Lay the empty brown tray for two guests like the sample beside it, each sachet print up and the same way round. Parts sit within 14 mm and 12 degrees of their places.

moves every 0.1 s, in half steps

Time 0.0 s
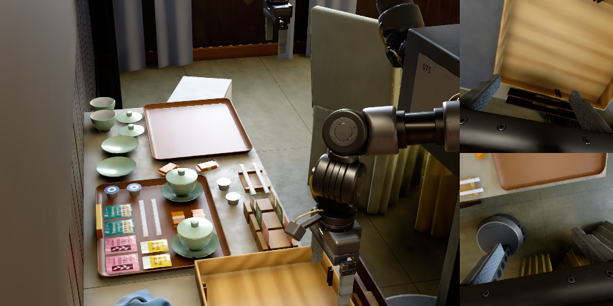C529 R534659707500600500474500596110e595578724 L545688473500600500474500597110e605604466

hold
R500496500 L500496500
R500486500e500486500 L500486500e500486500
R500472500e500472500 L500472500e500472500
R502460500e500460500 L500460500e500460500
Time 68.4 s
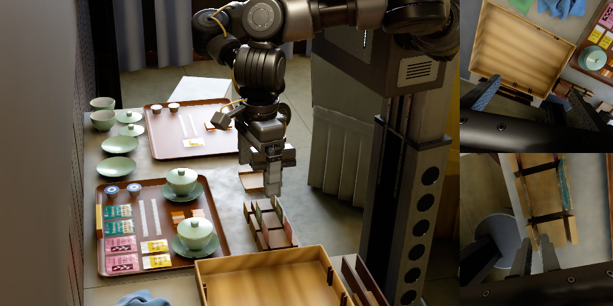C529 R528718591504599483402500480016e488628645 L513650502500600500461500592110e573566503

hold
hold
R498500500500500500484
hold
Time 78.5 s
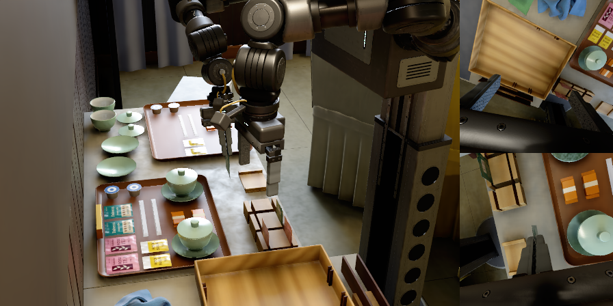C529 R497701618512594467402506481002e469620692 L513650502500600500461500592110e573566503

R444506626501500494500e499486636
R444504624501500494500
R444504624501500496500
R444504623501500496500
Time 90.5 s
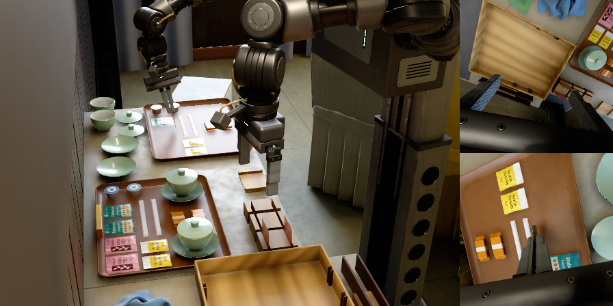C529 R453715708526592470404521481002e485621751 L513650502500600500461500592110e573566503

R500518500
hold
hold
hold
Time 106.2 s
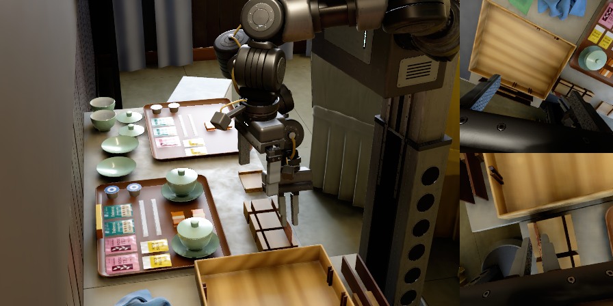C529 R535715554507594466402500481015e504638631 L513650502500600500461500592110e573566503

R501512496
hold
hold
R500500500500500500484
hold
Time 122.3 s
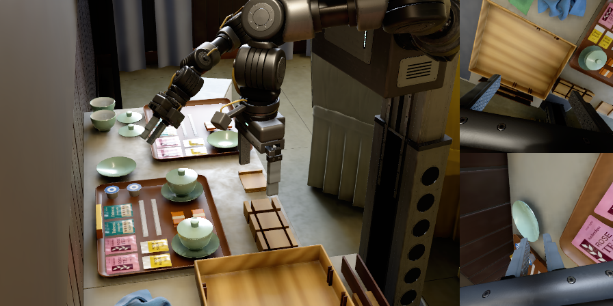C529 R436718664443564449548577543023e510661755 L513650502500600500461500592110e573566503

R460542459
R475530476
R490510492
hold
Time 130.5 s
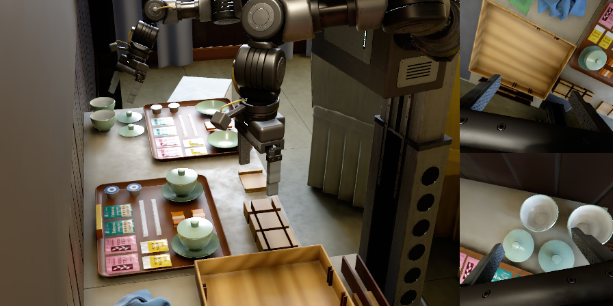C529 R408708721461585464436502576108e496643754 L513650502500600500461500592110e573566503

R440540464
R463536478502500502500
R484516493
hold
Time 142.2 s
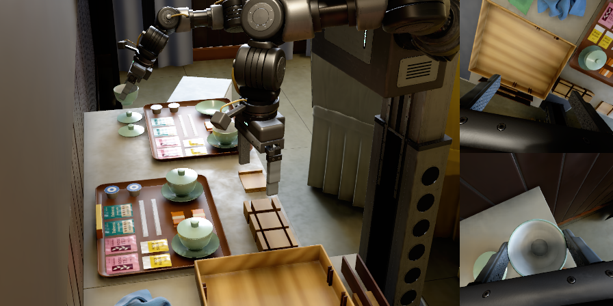C529 R413712742446584499497500600082e509651763 L513650502500600500461500592110e573566503

R626494511500476498500e589442597
R616496511500480498500e569412587
R601496509500482500500e544382573
R593496507500484500500e512344555
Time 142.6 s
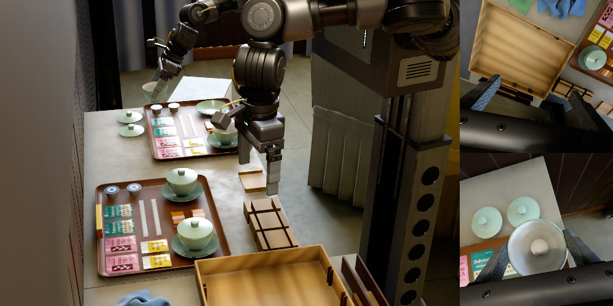C529 R436712744447584491483499598082e524634781 L513650502500600500461500592110e573566503

R590496503500484500500e467308520
R590498501498484498500e436316486
R596498504498482498500
R609498506500478498500
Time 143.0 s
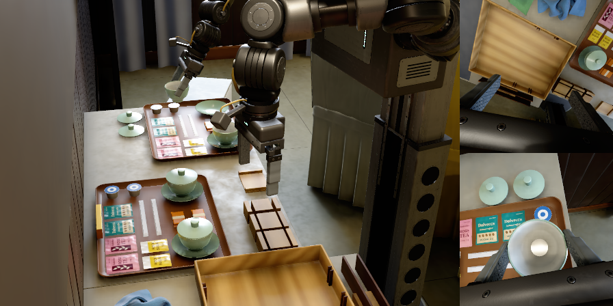C529 R455712744449585485471500596082e515600781 L513650502500600500461500592110e573566503

R616500513500476500500
R610508512498478500500
R593520507498484500500
R564536502
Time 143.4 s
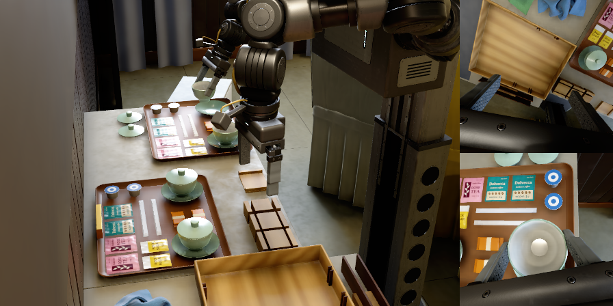C529 R475712746452585478458500591082e515594780 L513650502500600500461500592110e573566503

R534546498
R514544497
R504532499500500500520
hold
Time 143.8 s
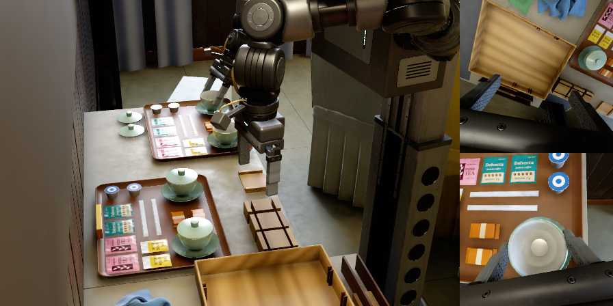C529 R482721746452585477457500590082e519603783 L513650502500600500461500592110e573566503

R500504500
R500500500
hold
hold
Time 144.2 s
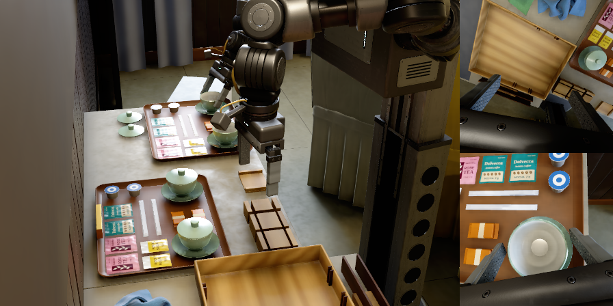C529 R482722746452585477456500590102e519604783 L513650502500600500461500592110e573566503

hold
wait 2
R502498500
hold
hold
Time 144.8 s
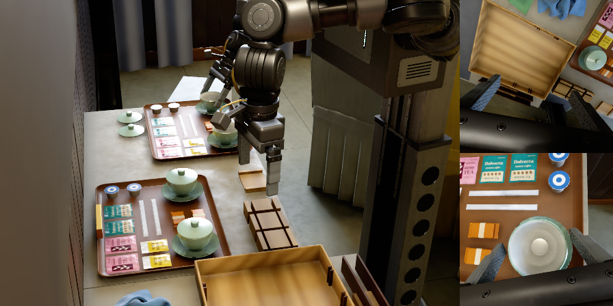C529 R482722746452585477456500590102e519604783 L513650502500600500461500592110e573566503

R502496502
R511480506
R514462508
R489454494500502502500
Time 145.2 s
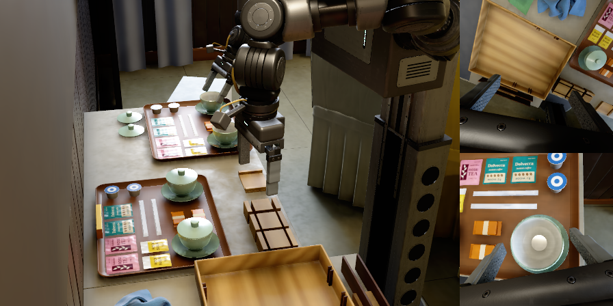C529 R484717747452585477457500590102e517599782 L513650502500600500461500592110e573566503

R454456474499506506500
R418470454496512509500
R396486444496514511500
R385494440496514511500
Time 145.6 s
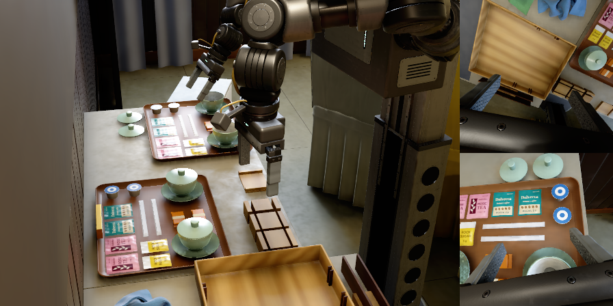C529 R466712737445581479464499593102e517599782 L513650502500600500461500592110e573566503

R385494440496514511500
R392494443497508507500
R400498445500498502460
R415502451507478493460
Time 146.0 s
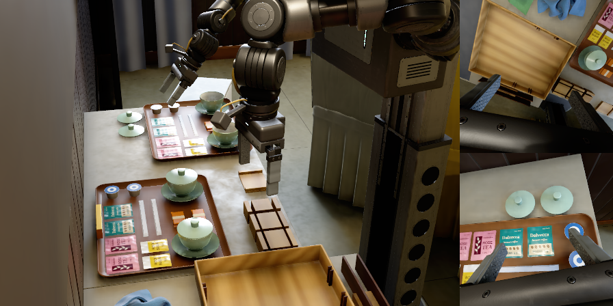C529 R447711728441578480468499595099e523624783 L513650502500600500461500592110e573566503

R426506455514460485460
R438506461517452481460
R446506461516452479500
R455506466514452479500
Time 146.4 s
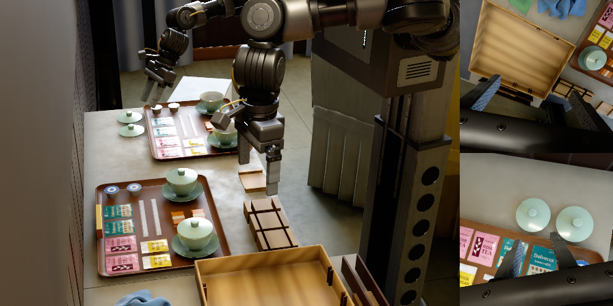C529 R431713718461588472437497578044e512640772 L513650502500600500461500592110e573566503

R462508471514452479500
R467512478513458481500
R468516480512466486500
R468530480509480492500
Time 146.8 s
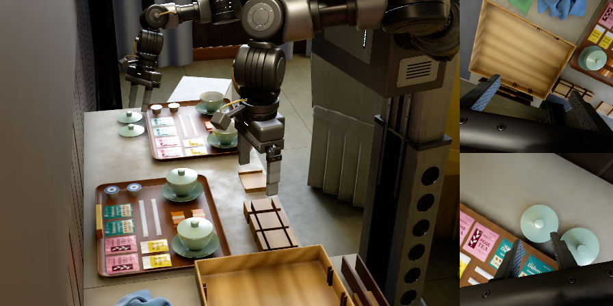C529 R424716713480594471418500557044e496643755 L513650502500600500461500592110e573566503

R470538479
R481530487
R493512497
hold
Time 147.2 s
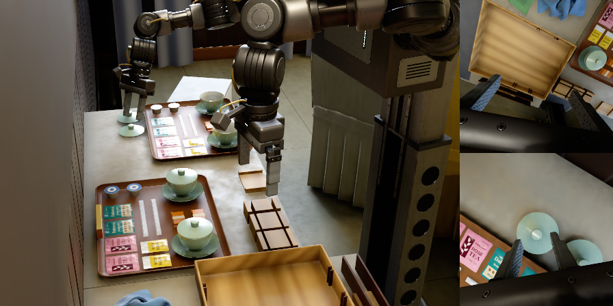C529 R421721711481594472417500556044e491645747 L513650502500600500461500592110e573566503

hold
hold
hold
R495516495
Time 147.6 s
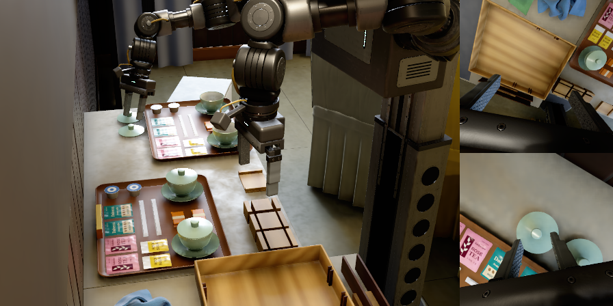C529 R421721711480594472417500556044e491645748 L513650502500600500461500592110e573566503

R492532491500500500490
R494538489
R494532489
R497518494
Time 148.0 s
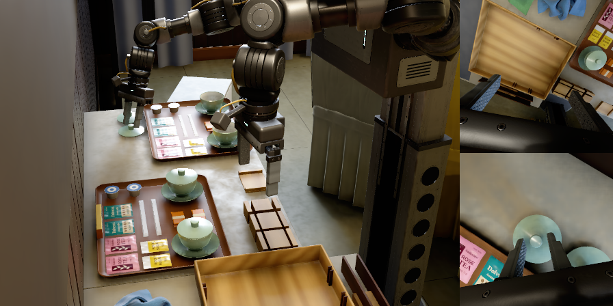C529 R419728709481594472417500556034e490647743 L513650502500600500461500592110e573566503

hold
hold
R500500500500500500479
hold
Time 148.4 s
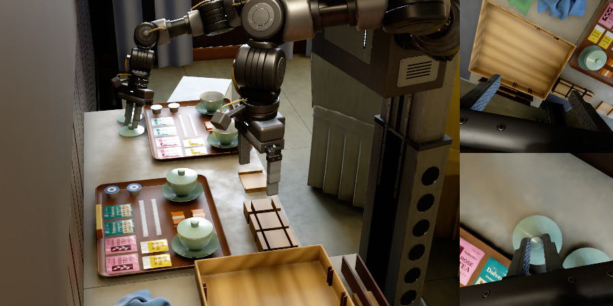C529 R419728709481594472417500556019e490648742 L513650502500600500461500592110e573566503

hold
hold
hold
R502500500500500500492
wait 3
R509470502
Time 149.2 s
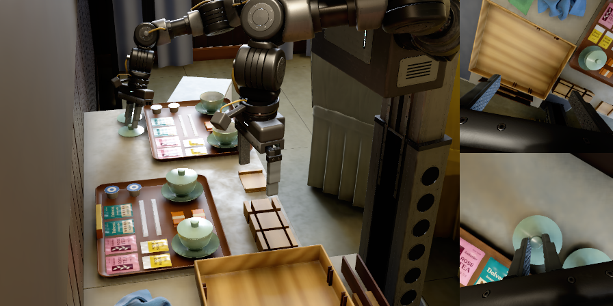C529 R419728709481594472417500556019e490648743 L513650502500600500461500592110e573566503

R523440502
R554424496500494500500
R587430486500484500500e538472574
R607446476498470500500e538466572
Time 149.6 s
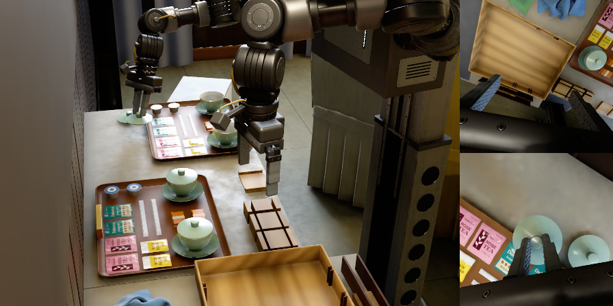C529 R429715708481594472415499552019e496644754 L513650502500600500461500592110e573566503

R616462470498456498500e536468560
R626474466500452498500
R632478465500456498500
R635480462500460498500
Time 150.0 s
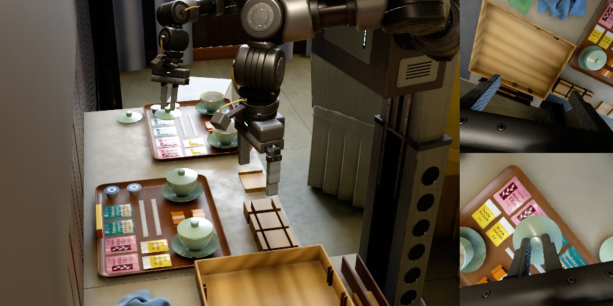C529 R454709701491594468403499525019e503638765 L513650502500600500461500592110e573566503

R633478463498460498500
R629480463500454498500e512476522
R622486467500452498500e502480510
R608496469500460498500e500494502
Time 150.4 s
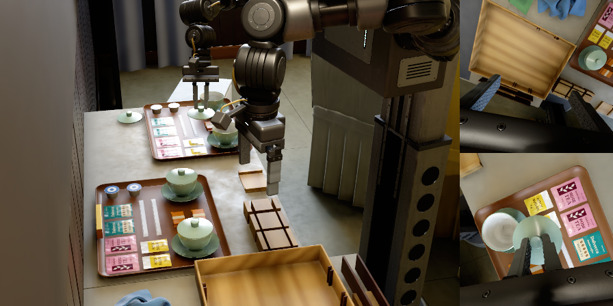C529 R481705693501594466400499494019e506634770 L513650502500600500461500592110e573566503

R590506471498472498500
R569524475498484498500
R551540478
R528540487
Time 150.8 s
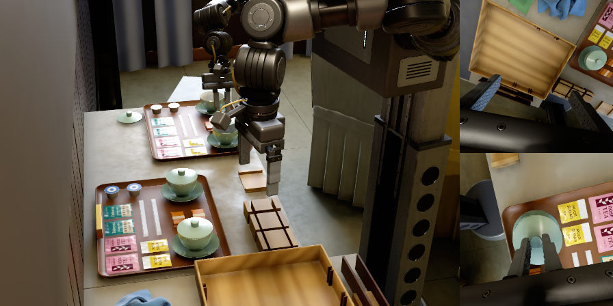C529 R496710688506594466402500481019e507638769 L513650502500600500461500592110e573566503

R511532496500500500517
R500518500
hold
hold
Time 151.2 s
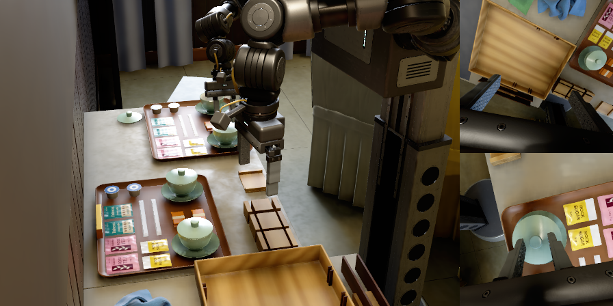C529 R497714687506594466402500481036e508640768 L513650502500600500461500592110e573566503

hold
hold
R490472510
R476448525500502500500
R449450540500508500500
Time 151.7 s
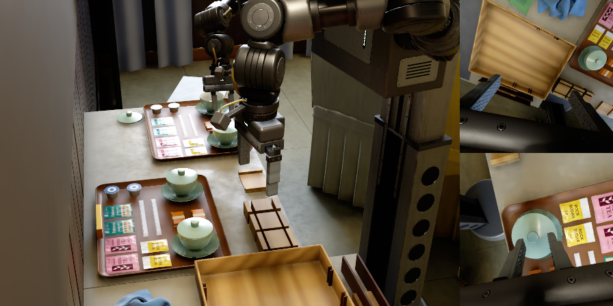C529 R495709690506594466402500481036e508636770 L513650502500600500461500592110e573566503

R424470549500518500508
R406488554500536500500
R402500555500548500500
R391508561500552500500
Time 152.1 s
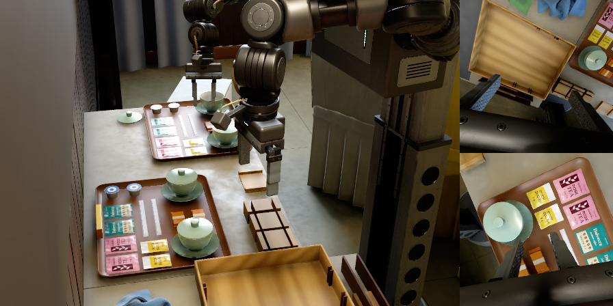C529 R477705700499594466400500504044e510629774 L513650502500600500461500592110e573566503

R382512567500550500500
R379514570500548500500
R377514570500548500500
R377514570502548502500
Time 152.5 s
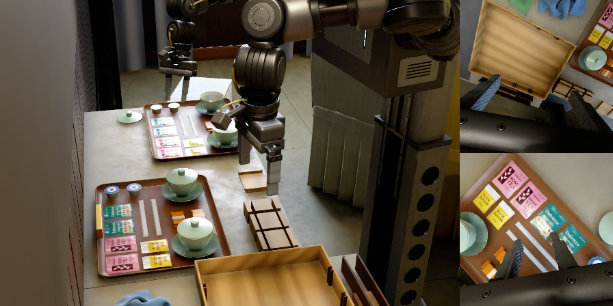C529 R453708715488594467407501537044e509629773 L513650502500600500461500592110e573566503

R378514568502548502500
R389516561502552502500
R402518555500554502500
R415524546500540502500
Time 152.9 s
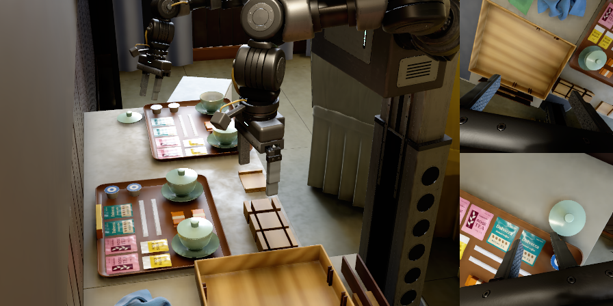C529 R430711728477594474427501568044e503634766 L513650502500600500461500592110e573566503

R426530538502524502500
R440542526
R452548515502504500500
R472536505
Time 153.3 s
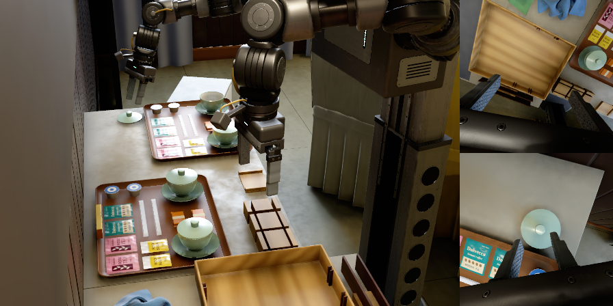C529 R418719735474594477435501576044e494639755 L513650502500600500461500592110e573566503

hold
hold
hold
R497516496
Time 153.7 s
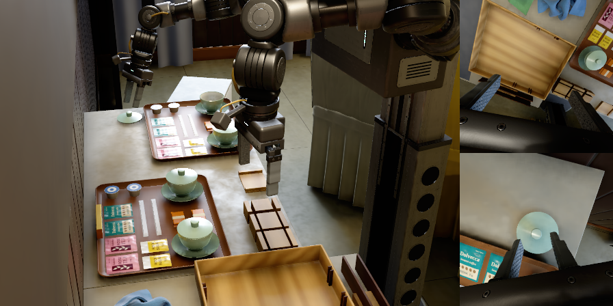C529 R417721735474594478435500576044e493639753 L513650502500600500461500592110e573566503

R490534492500500500490
R488540490
R490532492
R497518494
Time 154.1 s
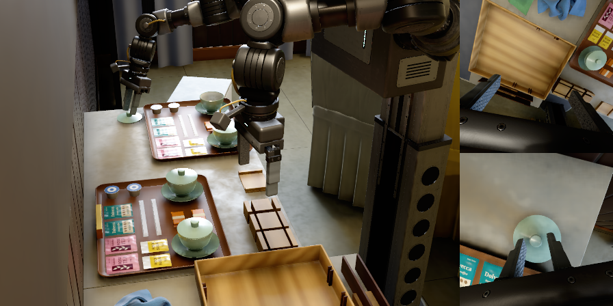C529 R414728734475594477435500576034e490642747 L513650502500600500461500592110e573566503

R500506498
hold
R500498500500500502479
hold
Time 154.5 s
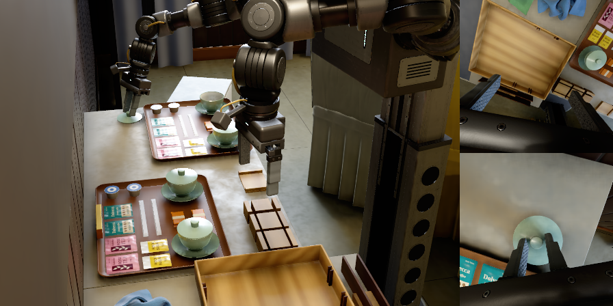C529 R414728733474594478435500576020e490643747 L513650502500600500461500592110e573566503

hold
R500500500
R500500500500500500492
hold
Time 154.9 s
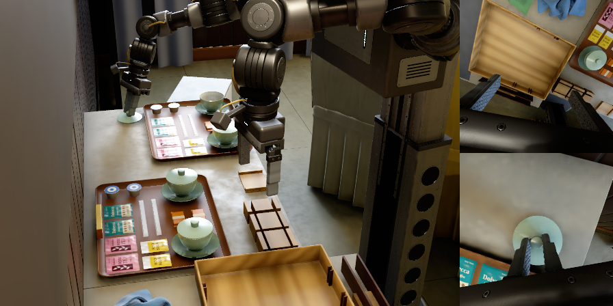C529 R414728734474594478435500576019e490643747 L513650502500600500461500592110e573566503

hold
R511470504
R526438509500498500500
R559424520500494500500
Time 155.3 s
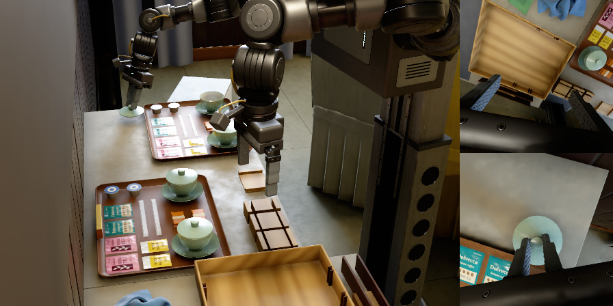C529 R417721735474594478434499575019e493641753 L513650502500600500461500592110e573566503

R592428523498488500500
R617442529498476498500e582436609
R628458529498466498500
R635470527500464498500
